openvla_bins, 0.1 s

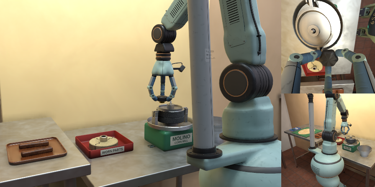R 87 15 1128, -1 99 17, -10 17 -98, 41, tips 0 -27 145, 25 14 146, -25 15 146. Base. Camera 1232, 1 -98 -18

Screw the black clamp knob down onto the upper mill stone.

137 121 140 129 106 125 47 128 128 128 128 128 128 128 128 128 128 128 128
